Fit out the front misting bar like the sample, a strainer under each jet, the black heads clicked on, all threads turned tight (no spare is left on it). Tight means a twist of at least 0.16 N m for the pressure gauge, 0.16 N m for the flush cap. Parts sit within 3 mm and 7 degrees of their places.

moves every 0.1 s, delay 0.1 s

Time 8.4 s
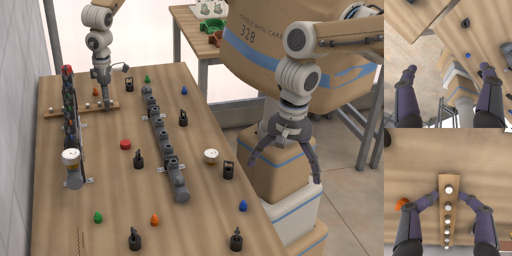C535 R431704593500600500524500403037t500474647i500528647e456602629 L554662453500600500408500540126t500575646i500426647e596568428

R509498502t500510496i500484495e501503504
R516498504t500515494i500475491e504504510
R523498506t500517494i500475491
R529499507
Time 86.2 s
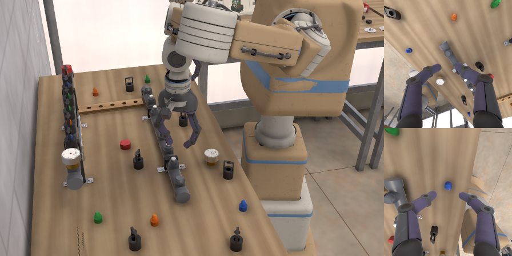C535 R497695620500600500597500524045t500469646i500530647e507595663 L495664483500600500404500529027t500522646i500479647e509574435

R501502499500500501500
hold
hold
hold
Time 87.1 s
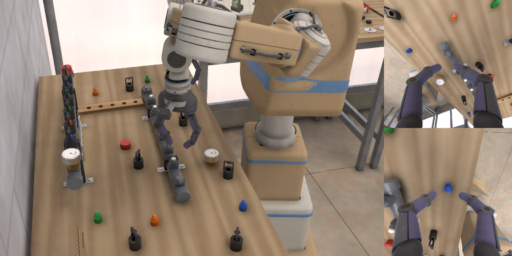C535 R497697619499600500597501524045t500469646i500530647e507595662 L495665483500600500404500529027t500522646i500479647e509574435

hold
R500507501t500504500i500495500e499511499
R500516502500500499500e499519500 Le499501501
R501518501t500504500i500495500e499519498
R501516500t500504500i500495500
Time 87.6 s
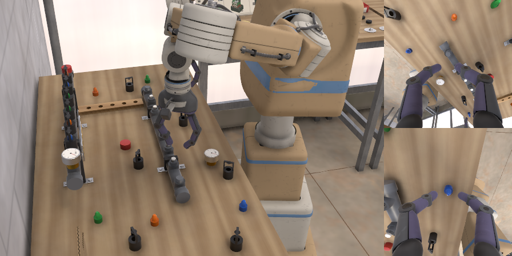C535 R497702620501600500597499524038t500472646i500527647e507601662 L495664483500600500404500529027t500522646i500479647e509575435

R501509500t500504500i500495500
Rt500504500i500495500
Rt500504500i500495500
Rt500504500i500495500
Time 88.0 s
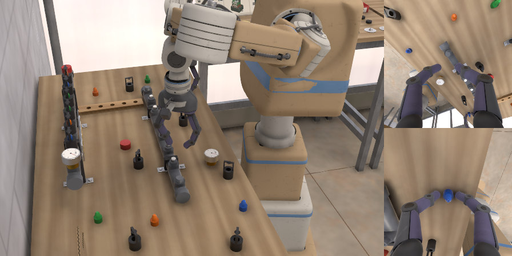C535 R497705620501600500597500524028t500477646i500521647e507603662 L495664483500600500404500529027t500522646i500479647e509575435

Rt500504500i500495500
Rt500504500i500495500
Rt500504500i500495500
R501497500t500504500i500495500
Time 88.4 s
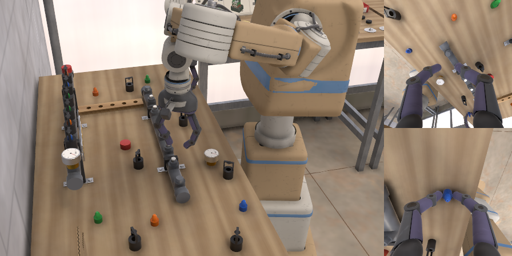C535 R497705620500600500597500524019t500481646i500517647e507603662 L495665483500600500404500529027t500522646i500479647e509575435

R501490500t500502499i500494498
R501480499t500506497i500488495
R500466496t500510496i500483492
R497458491i500485493
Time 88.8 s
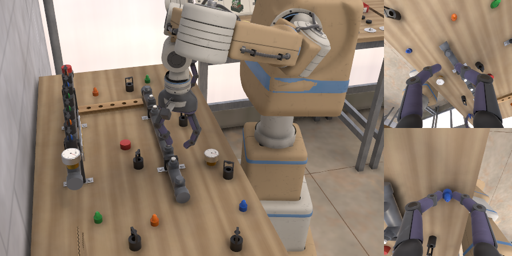C535 R497699620500600500597500524016t500482646i500514646e508598663 L495665483500600500404500529027t500522646i500479647e509575435

R490460476t500511496i500485494
R483469461e480475462
R478482451e476482451
R476493447
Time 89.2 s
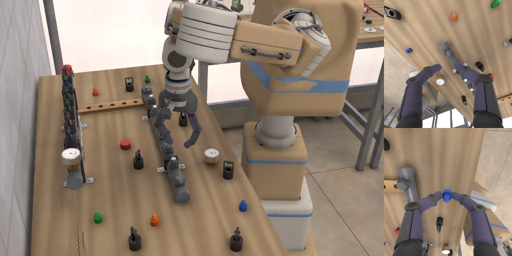C535 R491684607500600500597500524015t500482645i500514646e501588649 L495664483500600500404500529027t500522646i500479647e509574435

R476498445500500500500
R477499447
R478499450
R481499457
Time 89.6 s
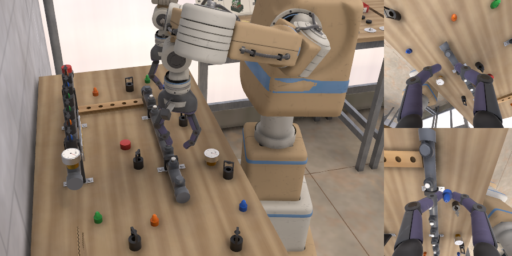C535 R480684584501600501597499524015t500482645i500514646e494589626 L495665482500600500404500529027t500522646i500479647e509574435

R486499467
R491499480
R496499491
hold
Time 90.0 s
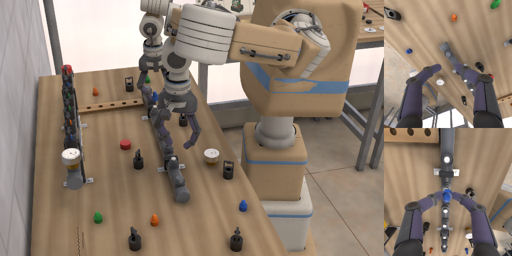C535 R474684571501600501597499524015t500482645i500514646e494590615 L495665482500600500404500529027t500522646i500479647e509574435

hold
hold
hold
hold
R501499502
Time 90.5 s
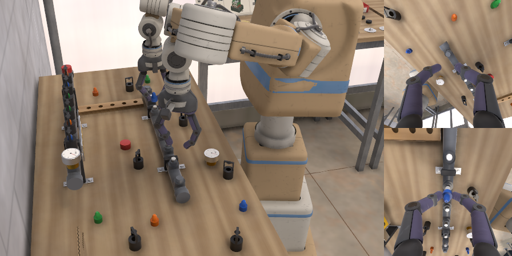C535 R474684571500600500597500524015t500482645i500514646e493590615 L495665482500600500404500529027t500522646i500479647e509575435

R501499503
hold
hold
hold
R502505501
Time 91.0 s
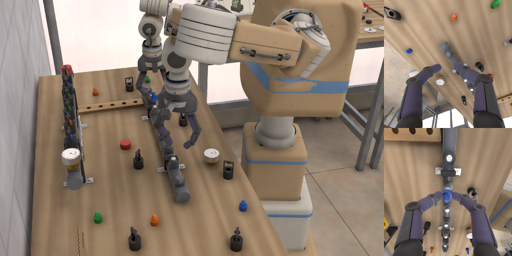C535 R474684571500600500597500524015t500482645i500514646e493590616 L495665482500600500404500529027t500522646i500479647e509574435

R503512501
R502513501
R501510501
R502509501
